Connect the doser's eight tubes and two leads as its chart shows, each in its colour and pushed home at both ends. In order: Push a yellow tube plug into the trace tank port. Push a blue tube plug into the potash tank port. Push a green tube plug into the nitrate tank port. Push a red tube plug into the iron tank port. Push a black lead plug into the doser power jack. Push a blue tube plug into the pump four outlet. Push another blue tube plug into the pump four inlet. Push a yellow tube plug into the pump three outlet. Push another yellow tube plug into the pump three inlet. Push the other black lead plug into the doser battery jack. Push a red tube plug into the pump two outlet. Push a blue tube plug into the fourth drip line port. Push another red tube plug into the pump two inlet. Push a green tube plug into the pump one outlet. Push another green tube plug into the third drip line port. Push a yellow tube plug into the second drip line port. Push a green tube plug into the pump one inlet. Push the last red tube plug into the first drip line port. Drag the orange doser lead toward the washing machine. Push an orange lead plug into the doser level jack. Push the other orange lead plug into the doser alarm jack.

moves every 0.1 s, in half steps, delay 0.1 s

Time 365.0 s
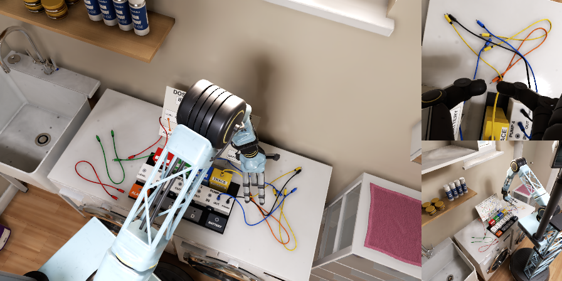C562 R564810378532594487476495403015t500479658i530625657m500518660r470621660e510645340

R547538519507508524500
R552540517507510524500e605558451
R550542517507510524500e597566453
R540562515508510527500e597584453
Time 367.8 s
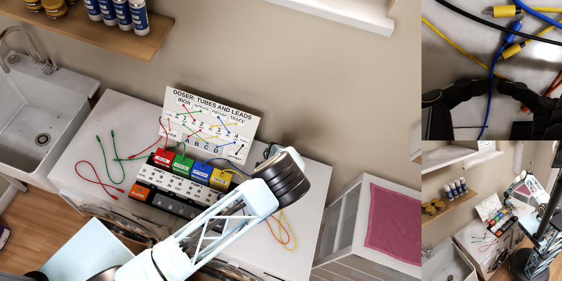C562 R576851385498600494465494407015t500480657i530625657m500518660r470621660e550690325

hold
hold
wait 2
Rt500503500m500497500r500504497
Rt500505500m500495500
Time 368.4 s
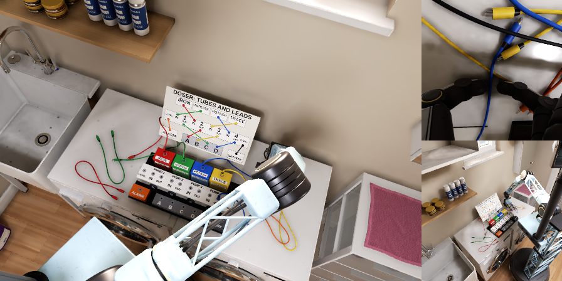C562 R576850385498600494465493407015t500480658i530625657m500518660r470621660e551690324

hold
Rt500504500m500495500
Rt500504500m500495500
Rm500495500
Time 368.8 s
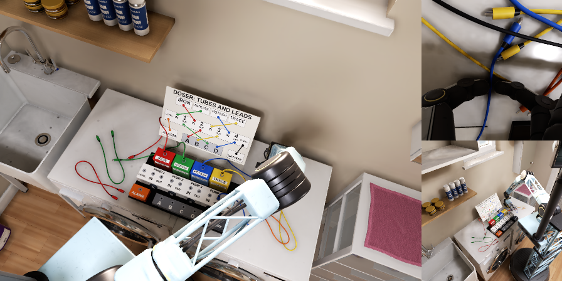C562 R576850385498600494465493407005t500484658i530625657m500513660r470624657e551690324

Rt500504500m500495500
Rt500504500m500495500
Rt500505500m500494500
Rt500502499m500497499
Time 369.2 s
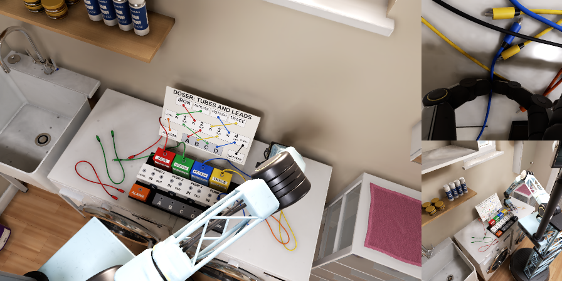C562 R576850385498600494465493407000t500487659i530625657m500509661r470625657e551690324

Rt500504497i500498502m500494496r500498501
Rt500507495i500493506m500489493r500493506
R500502500t500509494i500493506m500486491r500493506
Ri500492506r500492506
